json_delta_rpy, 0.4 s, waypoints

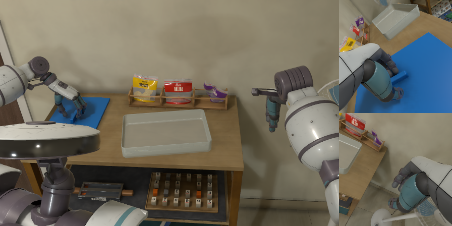R 740 -423 228, 0 0 -100, 98 20 0, 31, tips 22 32 153, 30 84 155, 6 83 154. L 767 454 42, -1 0 -100, -28 96 0, 44, tips 21 -26 153, 30 -90 155, 6 -89 155. Camera -256 -485 947, 75 33 -58, 38 -93 -4

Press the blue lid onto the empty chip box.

{"right": {"position": {"x": -0.6, "y": 0.0, "z": -0.2}, "thumb": {"thumb_x": -0.1, "thumb_y": 0.2, "thumb_z": -0.1}, "index": {"index_x": 0.0, "index_y": 0.1, "index_z": 0.0}, "middle": {"middle_x": 0.0, "middle_y": 0.1, "middle_z": 0.0}}, "left": {"position": {"x": 0.2, "y": 0.3, "z": -7.3}, "grip": 0.35, "thumb": {"thumb_x": 0.0, "thumb_y": -0.5, "thumb_z": 0.0}, "index": {"index_x": 0.0, "index_y": 1.7, "index_z": -0.5}, "middle": {"middle_x": -0.5, "middle_y": -0.4, "middle_z": -0.1}}}
